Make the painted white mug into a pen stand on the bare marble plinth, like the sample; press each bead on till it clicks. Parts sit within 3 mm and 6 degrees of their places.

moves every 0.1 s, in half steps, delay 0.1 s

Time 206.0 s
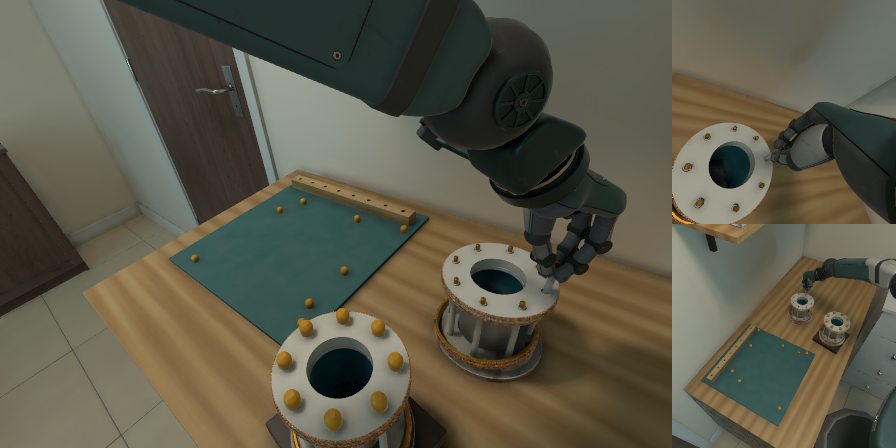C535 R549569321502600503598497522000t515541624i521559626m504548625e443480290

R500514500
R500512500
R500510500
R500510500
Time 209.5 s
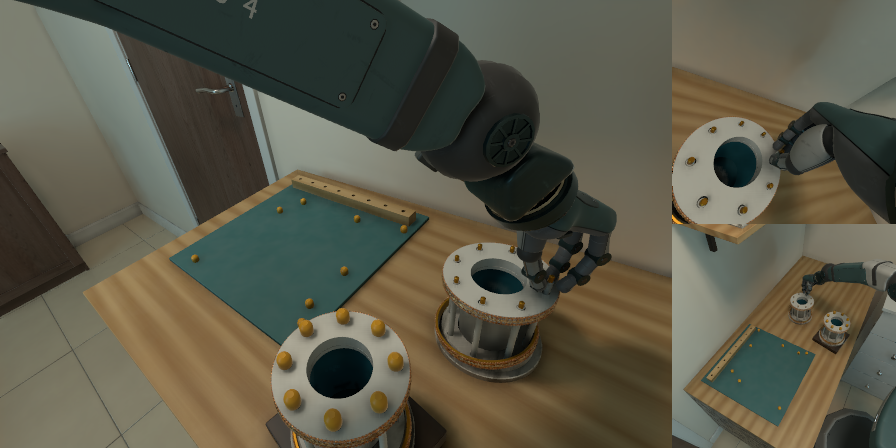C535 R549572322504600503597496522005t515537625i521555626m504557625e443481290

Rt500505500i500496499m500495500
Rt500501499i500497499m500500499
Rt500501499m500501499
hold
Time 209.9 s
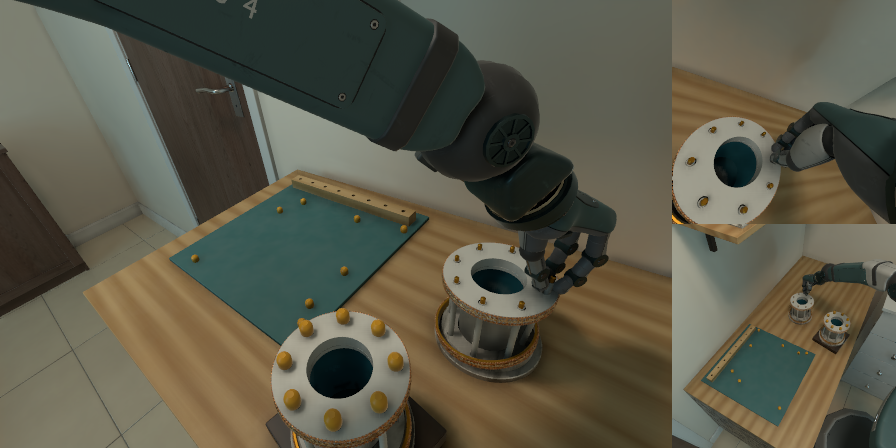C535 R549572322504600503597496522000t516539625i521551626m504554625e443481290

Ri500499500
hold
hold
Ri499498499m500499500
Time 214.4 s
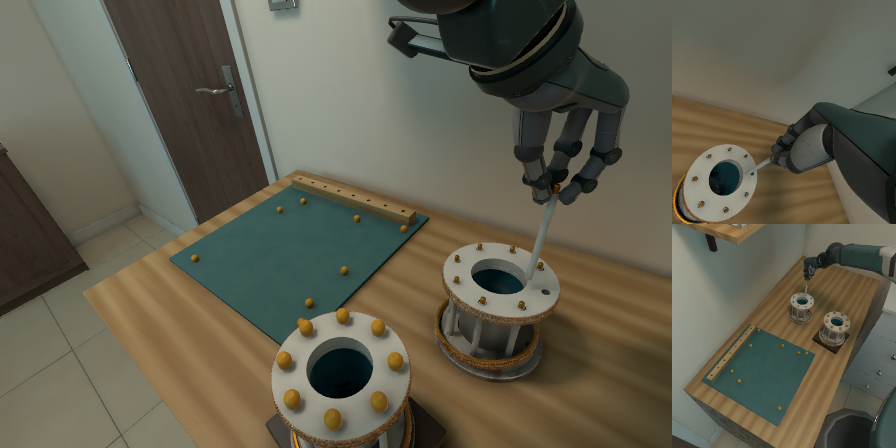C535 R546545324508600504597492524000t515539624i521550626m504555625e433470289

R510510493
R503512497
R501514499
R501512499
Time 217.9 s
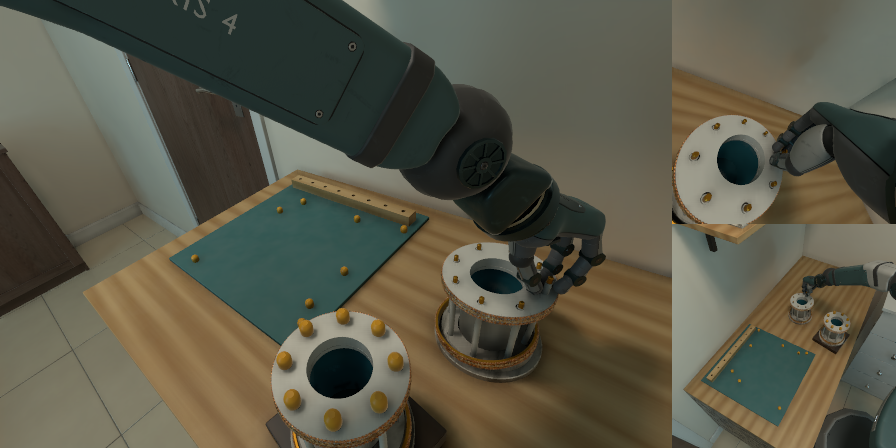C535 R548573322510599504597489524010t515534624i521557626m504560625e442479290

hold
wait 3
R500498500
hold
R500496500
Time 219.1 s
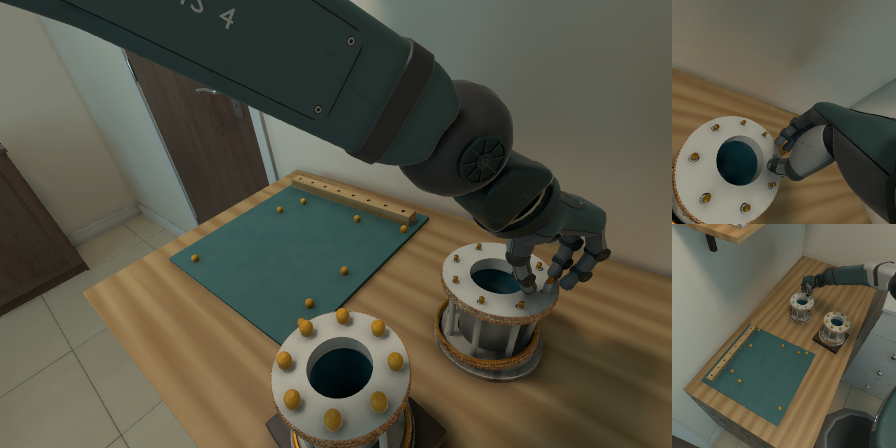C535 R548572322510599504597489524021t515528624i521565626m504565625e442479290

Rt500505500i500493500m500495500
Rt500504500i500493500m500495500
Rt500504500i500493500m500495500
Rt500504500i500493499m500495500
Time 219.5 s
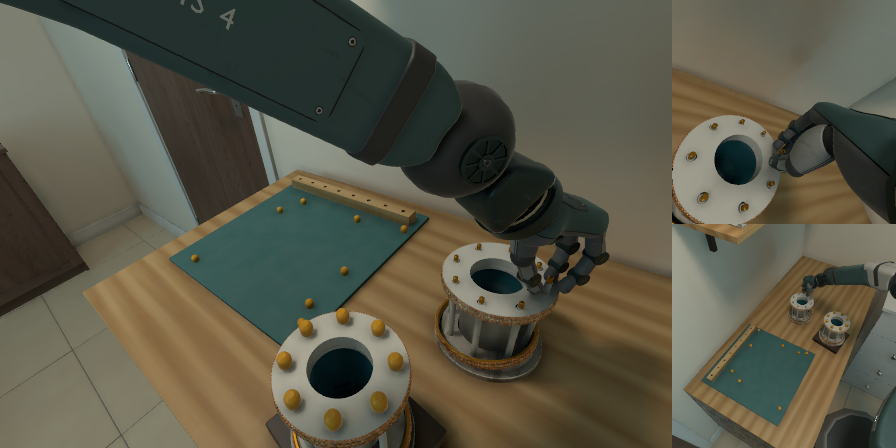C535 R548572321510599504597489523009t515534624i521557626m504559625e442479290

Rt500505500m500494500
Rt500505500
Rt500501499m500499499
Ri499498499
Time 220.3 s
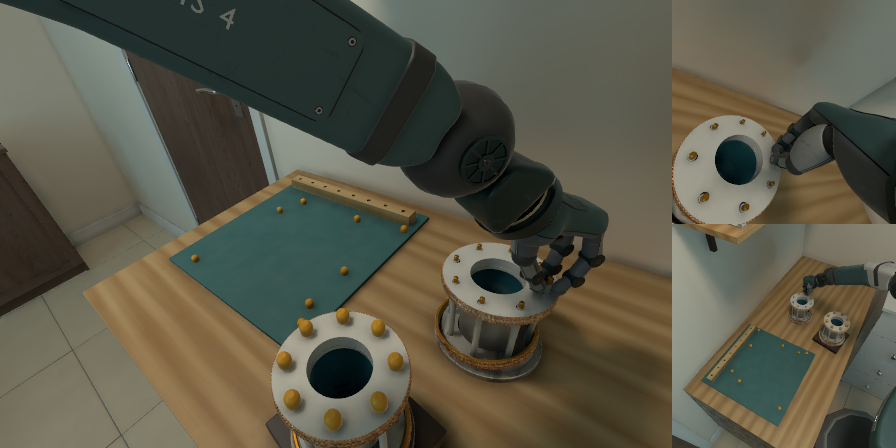C535 R548572321510599504597489523000t515537624i521550625m504553625e442479290

hold
R500492500
R499484499
R499480499
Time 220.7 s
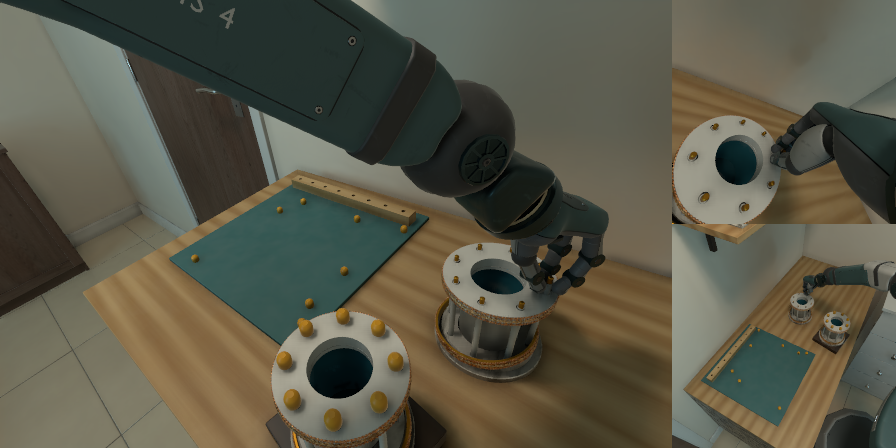C535 R548572322510599504597489523000t515537624i521550625m504553625e442479290

R500482500
R501482501
R500484500
hold
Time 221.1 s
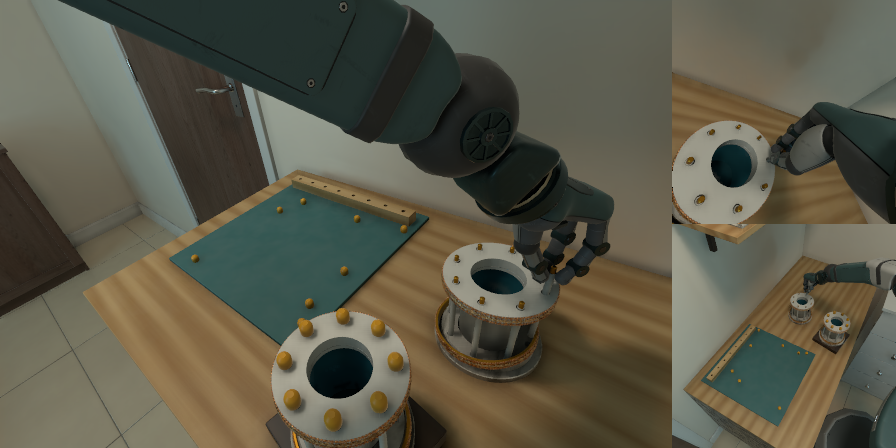C535 R548568321510599504597489523000t515537624i521550625m504553625e441477290

hold
hold
hold
hold
R500486500
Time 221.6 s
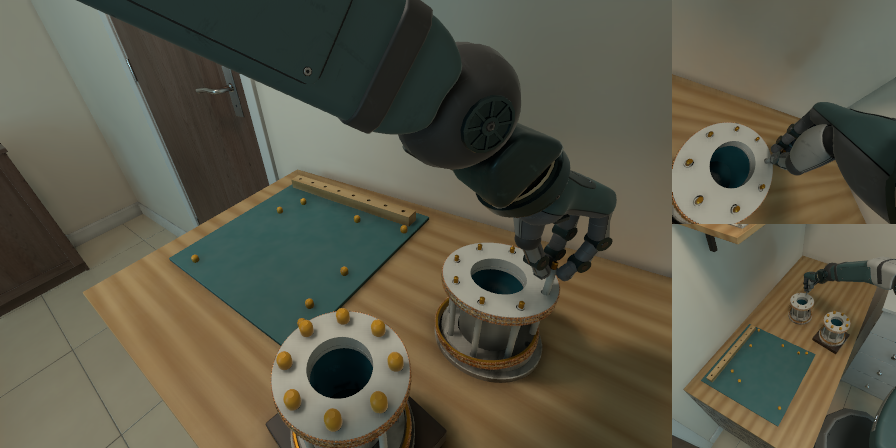C535 R548567321510599504597489523000t515537624i521550625m504553625e440477290

R500472500
R500466500
R499466499
R500466500
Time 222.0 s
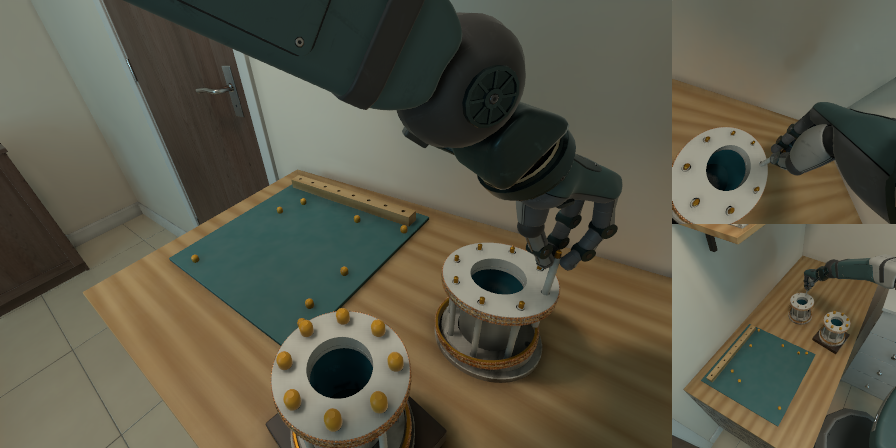C535 R548562321510599504597489523000t515537624i521550625m504553625e439475289

R500466500
R500464500
R501464499
R500466497
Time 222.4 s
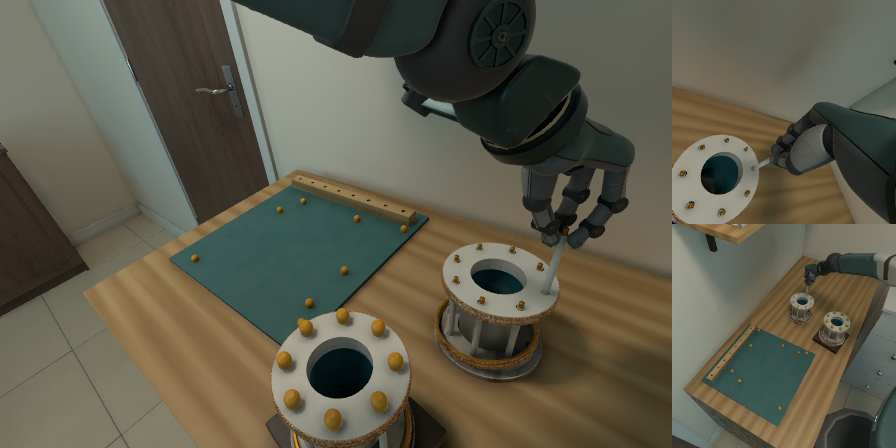C535 R548555321510599504597489523000t515537624i521550625m504553625e437472289

R499466499
R500466500
R499468501
R490474507500498500500
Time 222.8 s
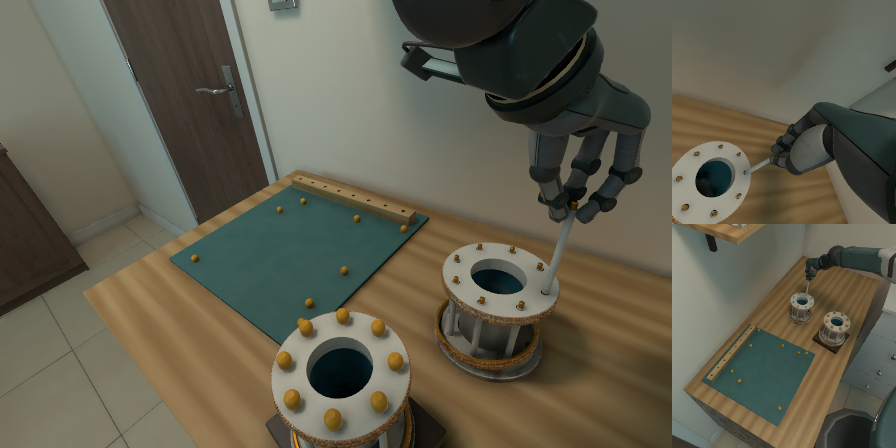C535 R548547321510599504597489523000t515537624i521550625m504553625e434470288

R480482514500496500500
R467490520499494501500
R461496526499492501500
R458498529499492501500
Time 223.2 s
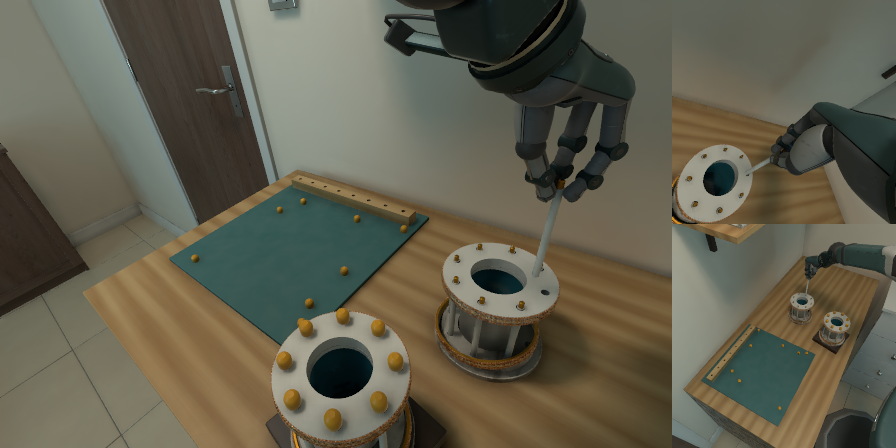C535 R544543324510599503596489526000t515537624i521550625m504553625e431467288

R461500529500492500500
R467500523500494500500
R475500518500496500500
R487500510
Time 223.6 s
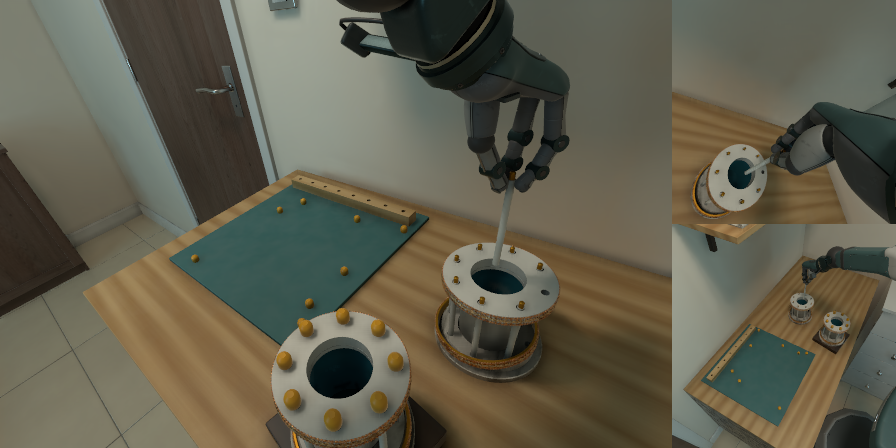C535 R536543329510599503595490531000t515537624i521550625m504553625e426464289

R496500504
R499500501499500501500
R500500500
hold
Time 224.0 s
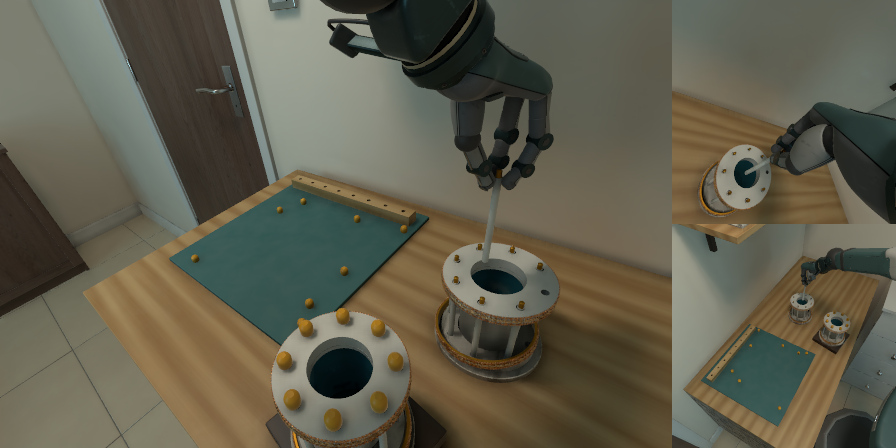C535 R534543331510599503594490532000t515537624i521550625m504553625e425463290

R501500501500500500500
R504500499
R517504489500504500500
R535506478500506500500
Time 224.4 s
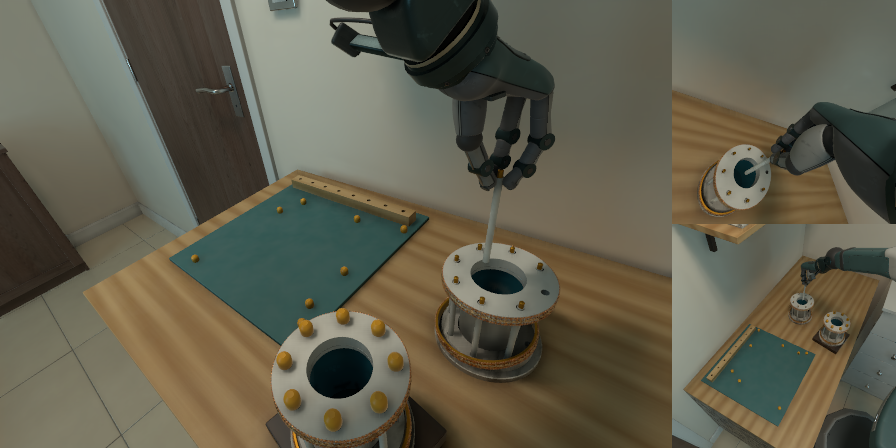C535 R536543330509600503595490531000t515537624i521550625m504553625e426464290

R547510469500508500500
R552510467501510499500
R545508471501508499500
R533508477500506500500
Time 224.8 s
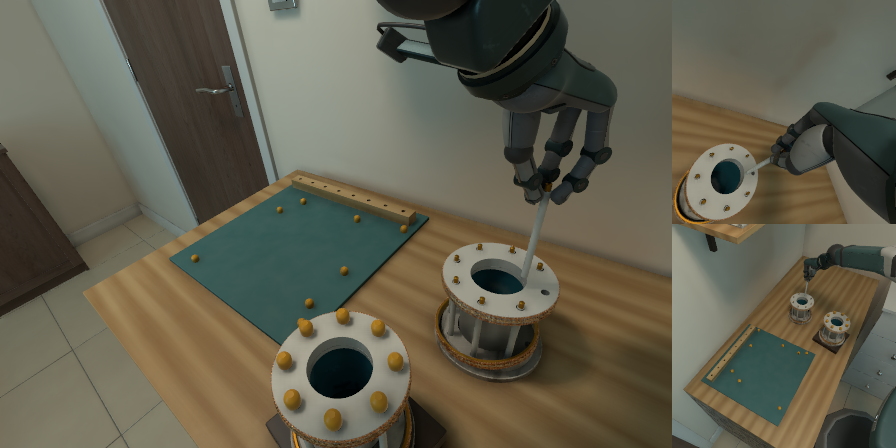C535 R545545324509599503596490526000t515537624i521550625m504553625e431468289

R520510486
R510512493
R503512497
R500512497
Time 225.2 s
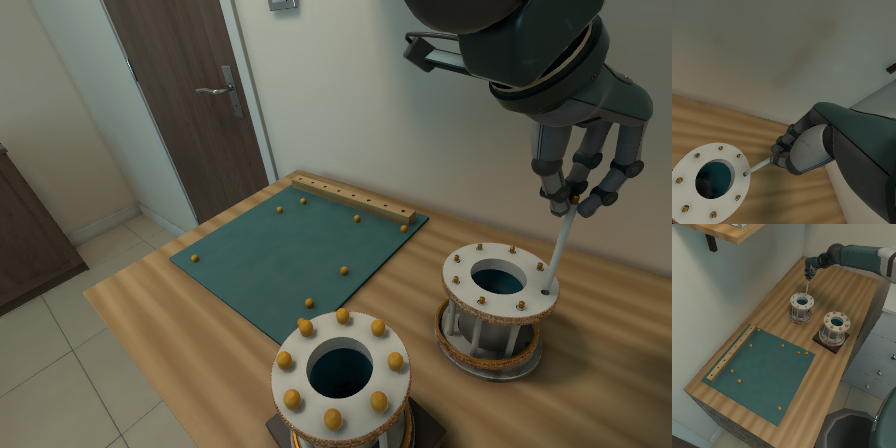C535 R549548322509600503597490524000t515537624i521550625m504553625e435471288

R500512500
R500510500
R500506500
hold
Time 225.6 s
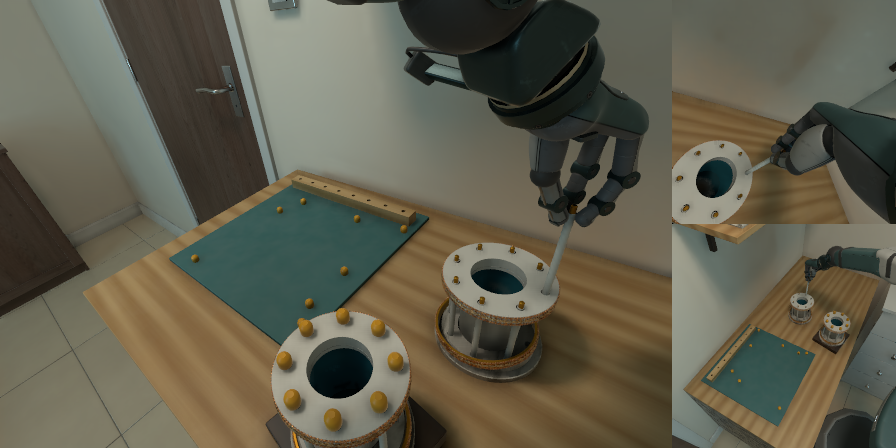C535 R549550322509600503597490524000t515537624i521550625m504553625e436472289

hold
R500520500
R500542500
R499562501
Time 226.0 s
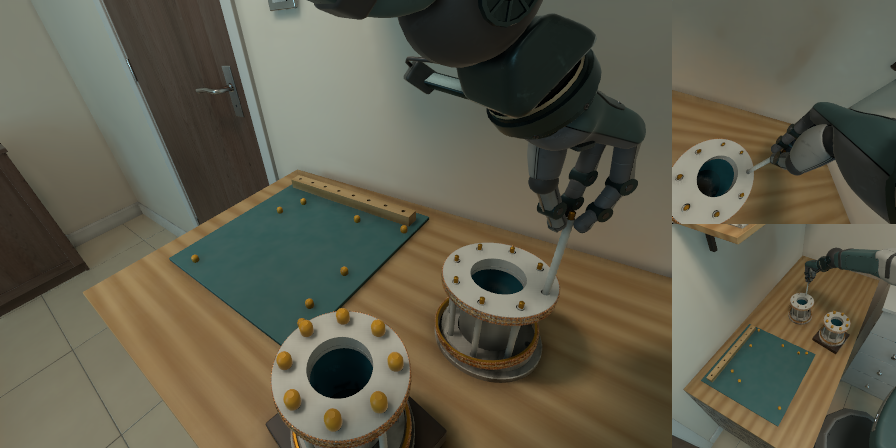C535 R548553321509600503597490524000t515537624i521550625m504553625e436472289

R499570501
R499564501
R500552500
R500536500
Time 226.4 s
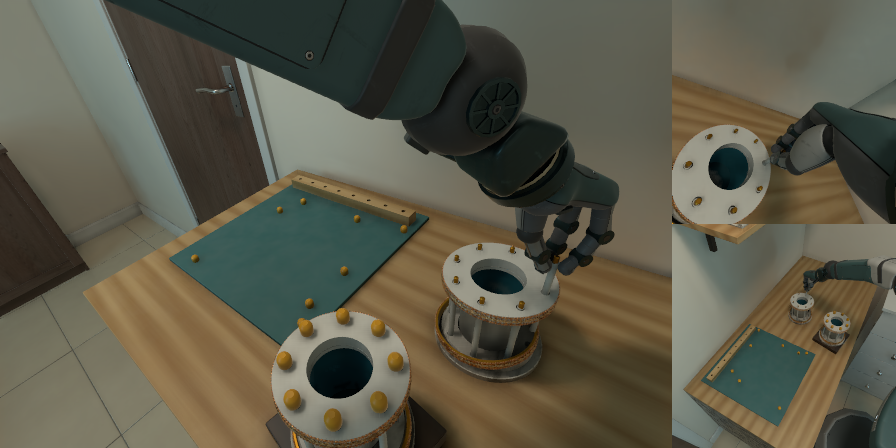C535 R548566322509600503597490524000t515537624i521550625m504553625e440477290

R500526500
R500516500
R500512500
R500510500
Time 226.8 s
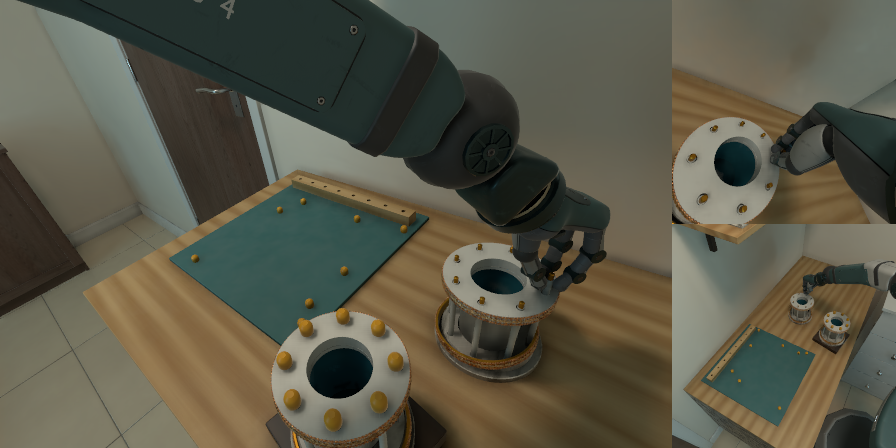C535 R548572322509600503597490524000t515537624i521550625m504553625e442479290

R500510500
hold
hold
hold
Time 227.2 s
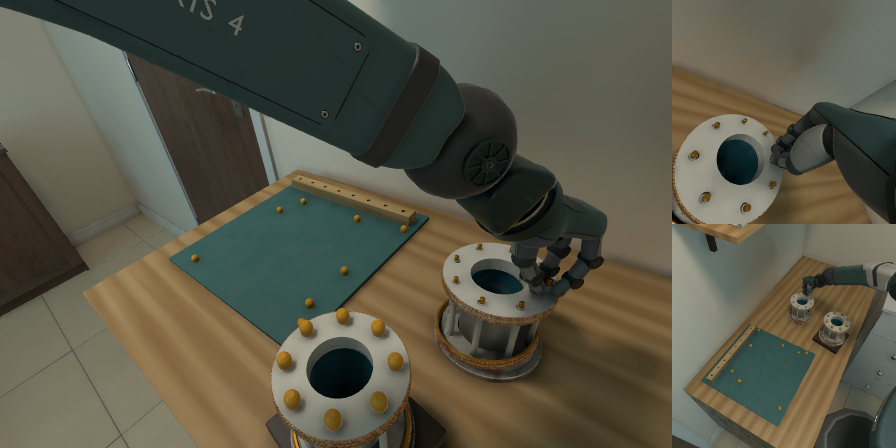C535 R548573322509600503597490524000t515537624i521550625m504553625e443480290

hold
Rt500501500
R500498500t500498500i500502500m500502500
Rt500495500i500505500m500505500
Rt500489500i501517501m500512500
Rt500492500i500514500m500510500
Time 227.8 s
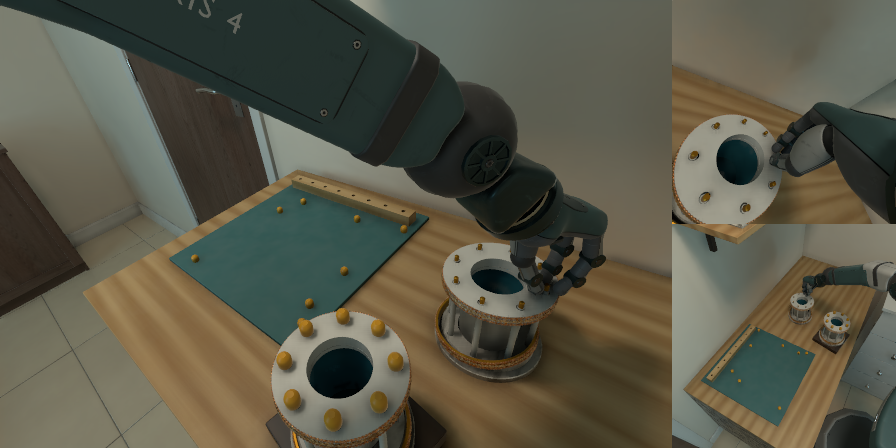C535 R548573322509600503597490524011t515532624i522556626m504559625e442480290

Rt500497500m500506500
hold
hold
R500498500
R500496500
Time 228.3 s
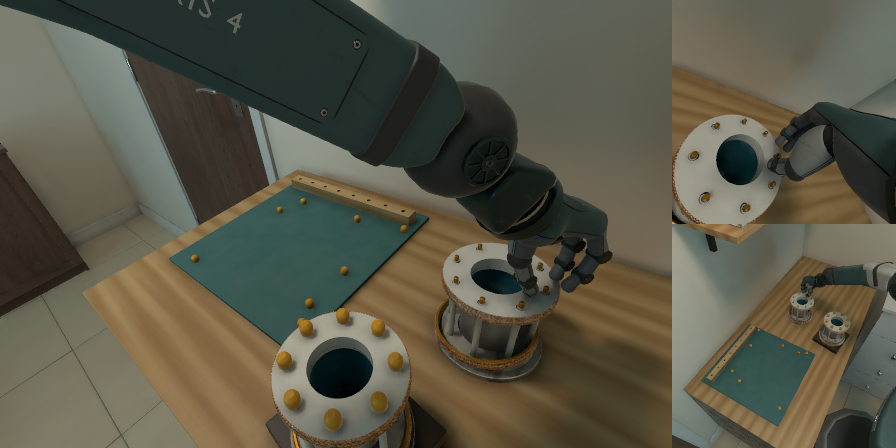C535 R548573322509600503597490524021t515529624i521565625m504565625e442480290

R500496500
hold
R500498500
hold
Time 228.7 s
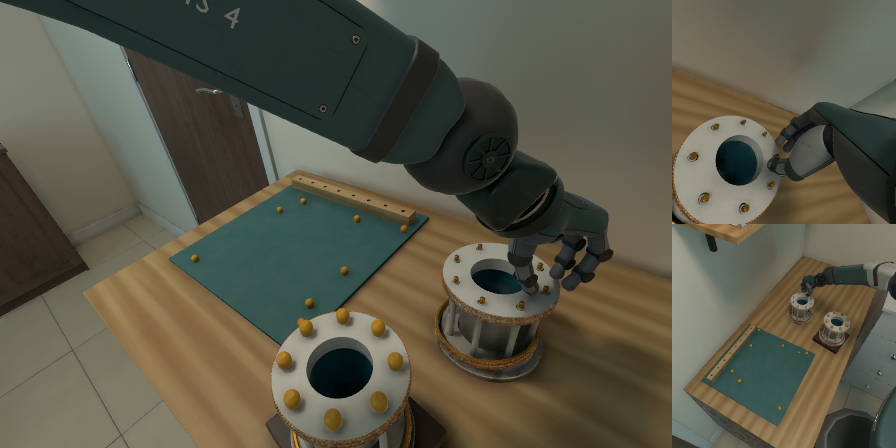C535 R548572322509600503597490524021t515529624i521565625m504565625e442480290

hold
hold
R500486500
R500470500
R500468500
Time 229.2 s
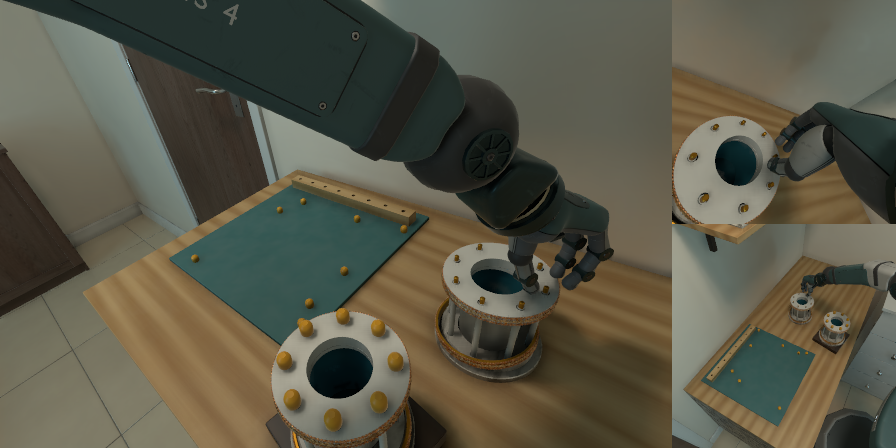C535 R549570322510599503597490524021t515529624i521565625m504565625e441478290

R500476500i500499500
R500488500
hold
hold
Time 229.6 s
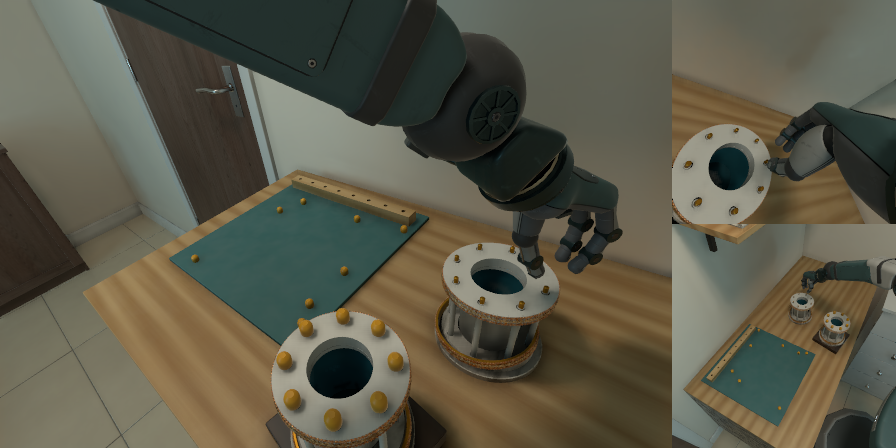C535 R548566322510599503597490524021t515529624i521564625m504565625e440477290

R500500500
Ri500501500
Rt500495501i500506501m501496498
Rt499483503i498520503m501484486
Rt500470501i496531500m502478467
Rt501466498i495532497m502484461
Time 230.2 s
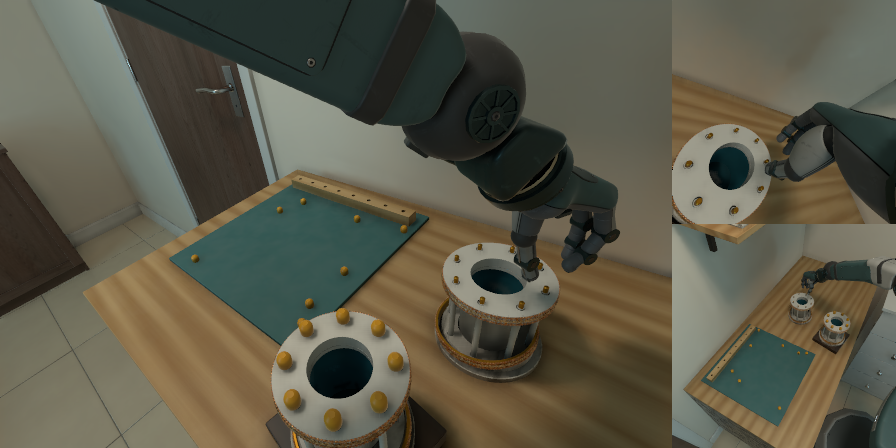C535 R548566322509600503597490524033t515518626i520579628m504553615e440477290

Rt501475496i496521496m501496471
Rt500487497m500500485
Rm500499494
Rm500500495
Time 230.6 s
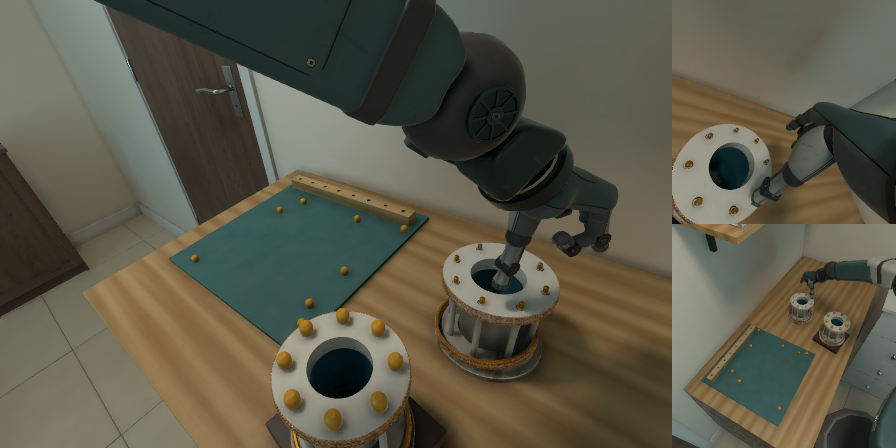C535 R548566322509600503597490524071t515489623i516605624m506543578e440477290

R499498501t500510501i500495501
R490486507t500512501i500489501
R478478515501498501500t500513500i500486501
R455486531499494501500t500510496i499487494
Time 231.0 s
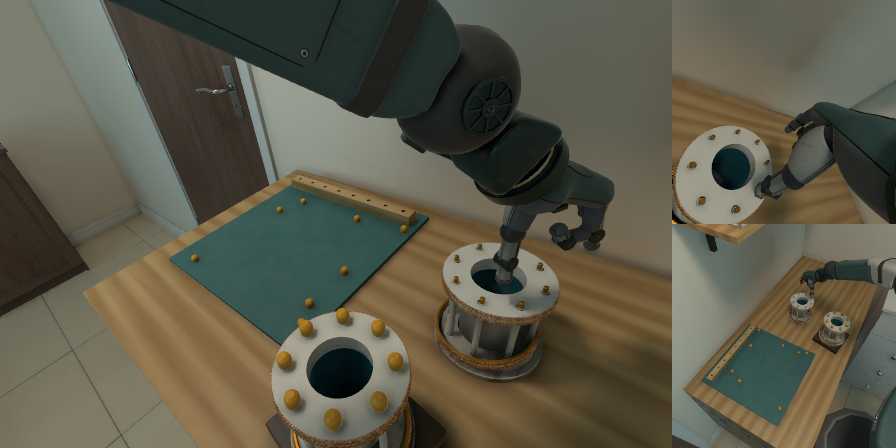C535 R547564323509600503596490524057t515498624i516596625m506543574e439476290

R435504548499488501500t500511489i500487486
R422520557499486501500t501512484i501488484
R416530560500486503500t500510487i501490489
R416536560498486504500t501513492i501490495
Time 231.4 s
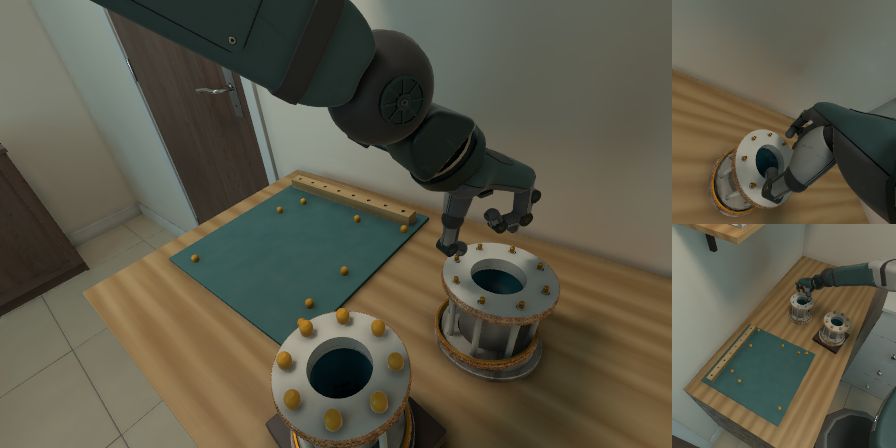C535 R533566333508600503594491533032t516514611i516578610m506543574e433470293

R418538562498484504500t501510497i501491499
R418538562498484504500t501505499i501495500
R418538562499484501500i500497500
R416540563499482501500t500499500i500499500
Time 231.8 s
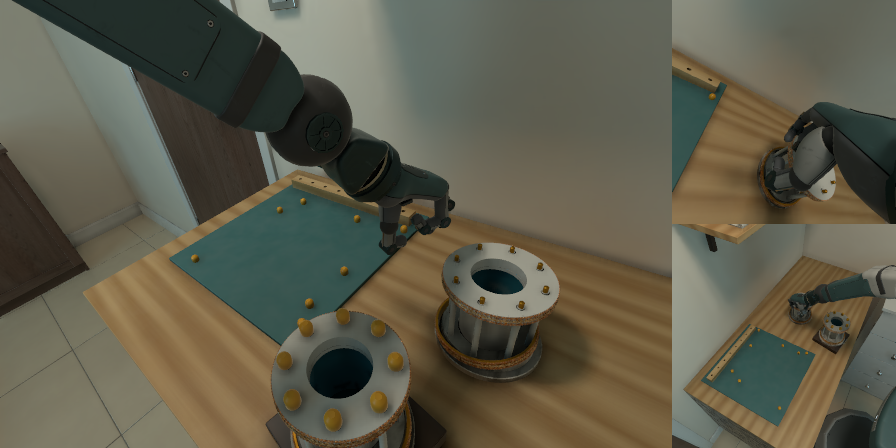C535 R516574346505600503590494543017t517524606i517568608m506543574e428468297

R416542563498482504500t500502500
R421544559498484504500t499499500i500499500
R428546555499484501500t500499500m500500499
R442546544499486501500t500501500m501500500
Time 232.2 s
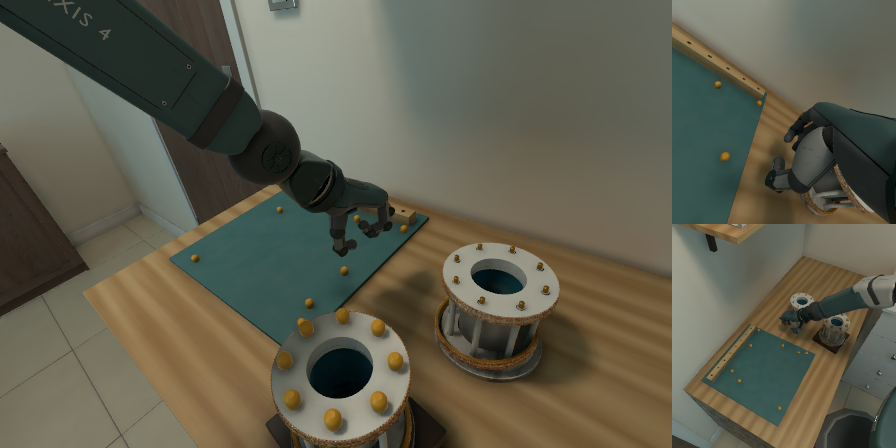C535 R497585360504600502583496556017t517524607i517567608m506543574e424468306

R457544533499490501500t500501500m500500499
R473538521
R486528511501498501500t500502500m500500501
R496516504
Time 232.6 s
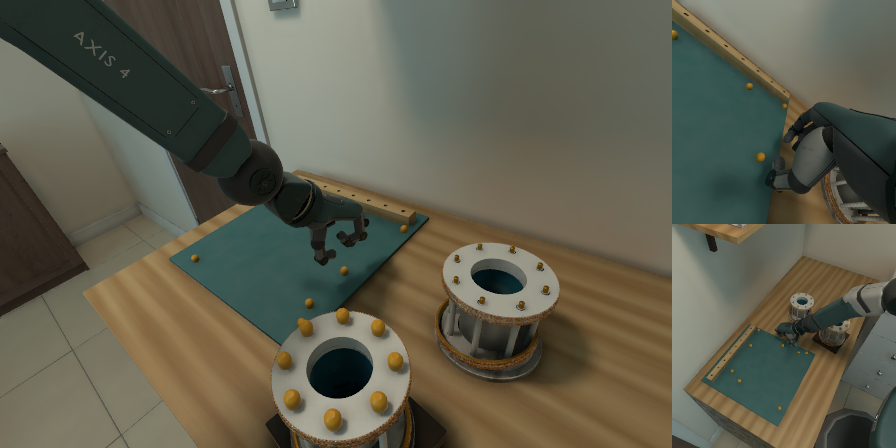C535 R491592364503600502580497560015t517525607i517567608m506543573e425471309

hold
hold
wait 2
R500502500
R500518500
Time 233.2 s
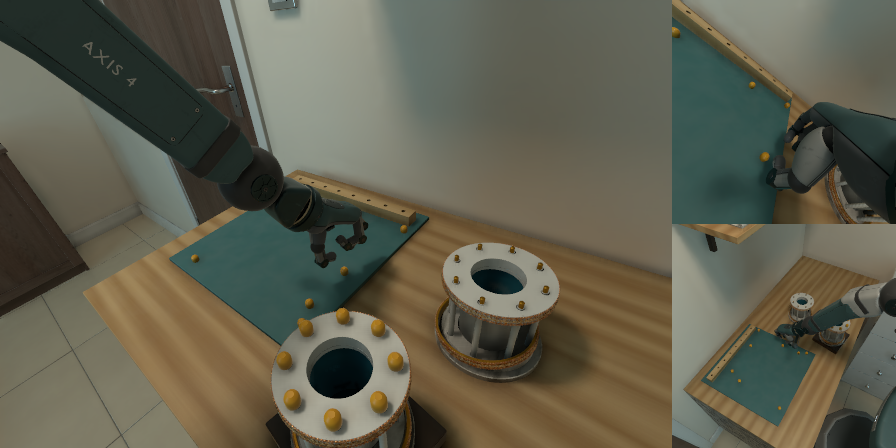C535 R491594365503600502580497560014t517527607i517567608m506543574e426472310

R500536500
R500538500
R500528500
R500516500
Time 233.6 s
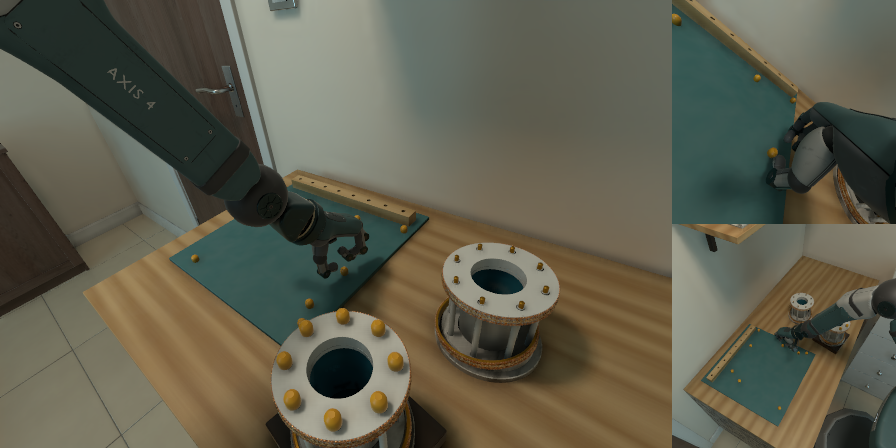C535 R491600365502600502580497560014t517527607i517567608m506543574e428476312

R500506500
hold
hold
hold
R501510501t501504500i501495500
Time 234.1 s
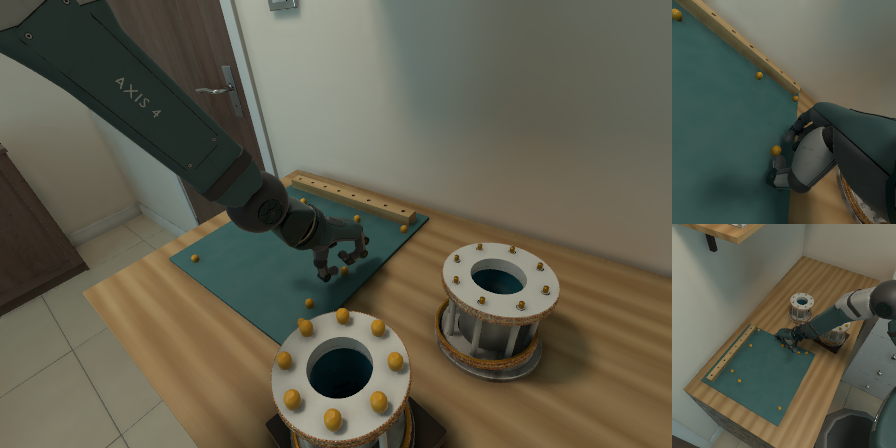C535 R491601365503600502580497560014t517527607i517567608m506543574e429477313

R503520503500498500500
R503520503t501504500i501495500
R501514501i500495500
R500508500500500500500t500502500i500495500
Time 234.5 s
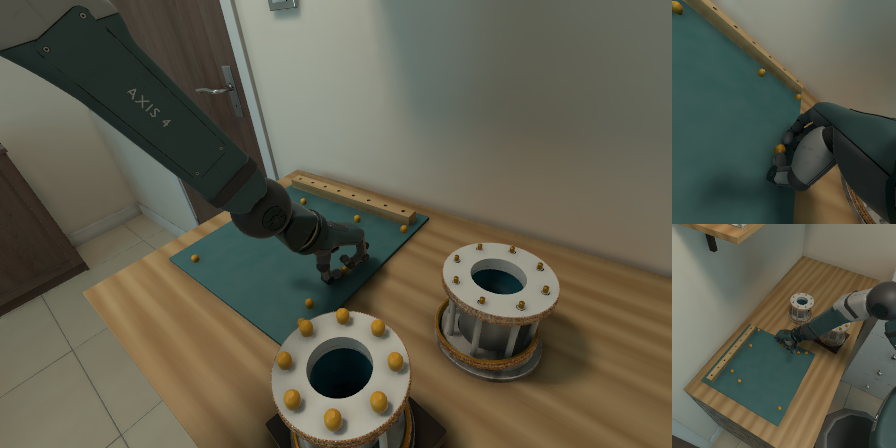C535 R491605365503600502580497560008t518530607i518562608m506543574e430479314

Rt500502500i501495500
R500500500
Rt500500499i500499499m500500499
Rt500501498m500500497
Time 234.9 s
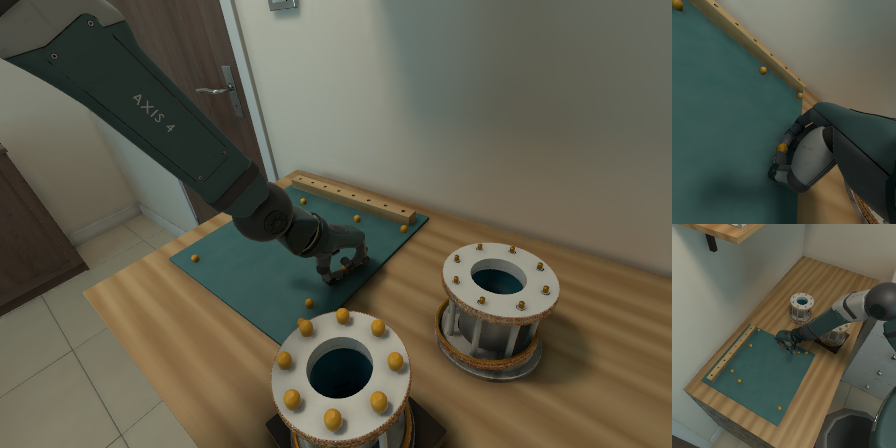C535 R491606365503600502580497560004t518532607i519558608m506543574e431480315

Rt500503499i500497499
Rm500500497
R500494500m500500497
R503474497
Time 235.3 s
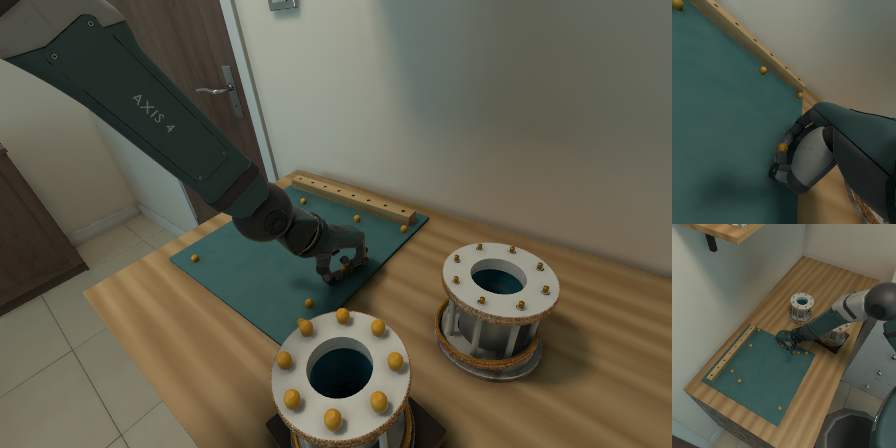C535 R491606365503600502580497560003t518533606i518557608m507543571e431480315

R509450495500502500500m500500498
R529432484500506500500
R550424472500510500500
R569430462500514500500
